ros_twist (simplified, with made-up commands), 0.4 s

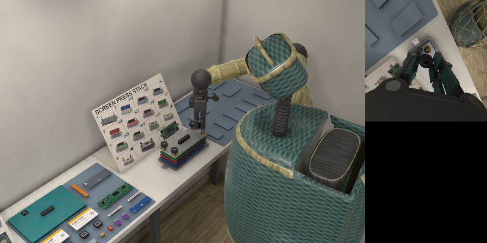R 506 -306 127, -1 0 -100, -52 85 0, 27. Base. Camera -268 1083 1306, 43 -68 -59, -85 -53 1

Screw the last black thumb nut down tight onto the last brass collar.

twist: {linear: {x: -0.010, y: -0.007, z: -0.002}, angular: {x: 0.00, y: 0.00, z: 0.00}}
gripper: {position: 0.018}
cmd_vel: {linear: {x: 0.000, y: 0.000}, angular: {z: 0.000}}
